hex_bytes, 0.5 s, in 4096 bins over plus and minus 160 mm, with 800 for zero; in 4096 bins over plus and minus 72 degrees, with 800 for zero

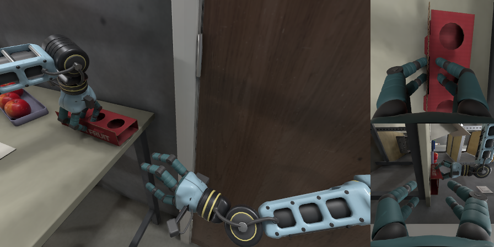R -76 359 274, -84 0 54, 0 -100 0, 57, tips 19 -37 131, 19 37 131, -19 36 131, -19 -36 131. L -309 328 439, -25 94 22, 41 -10 91, 13, tips 19 13 128, 19 -16 129, -19 -17 129, -19 16 130. Base. Head 7 37. Camera 374, 0 61 79, 100 0 0

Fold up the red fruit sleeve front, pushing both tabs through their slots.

8008008008008008007A6800800800800800800800800800800800800AB5A3C93A800800800EDF800800800800800800800800800800800800800800800800800
